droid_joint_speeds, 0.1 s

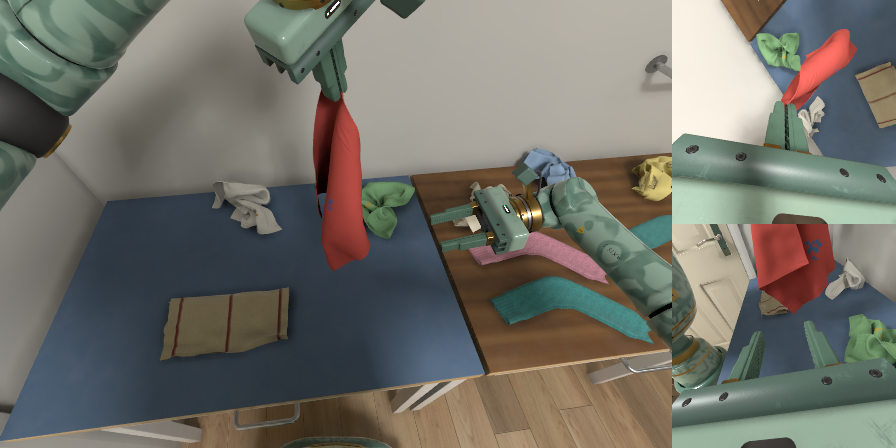R joints 36 42 -33 76 155 -98 -62, 462 -189 944, -10 96 -25, 99 10 0, 50. L joints 95 12 -59 101 125 -139 0, 479 3 1203, 38 -17 -91, -65 64 -40, 2. Torso joints 354. Base. Head 0 52. Camera 136 0 1384, 62 0 -79, 0 -100 0

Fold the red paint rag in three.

[-0.03, -0.01, 0.00, 0.14, -0.09, 0.13, 0.04, 0.55, 0.05, 0.09, -0.06, 0.01, -0.07, 0.19, -0.74, 0.96, -0.002, 0.000, 0.000, 0.00, 0.00, 0.00]
